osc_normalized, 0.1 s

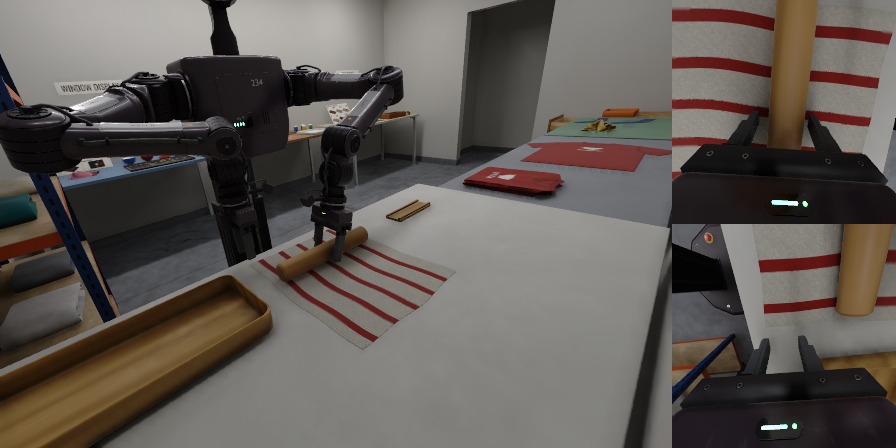R 312 -167 920, 0 1 -100, 100 0 0, 40. L 422 3 883, 0 -26 -97, -100 0 0, 70. Base. Camera 987 -417 1273, -71 58 -40, 66 75 -8

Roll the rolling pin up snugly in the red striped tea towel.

[0.000, 0.000, 0.000, 0.000, 0.000, 0.000, 0.27, -0.008, 0.030, 0.099, 0.000, 0.000, 0.000, -0.28, 0.000, 0.000, 0.000]
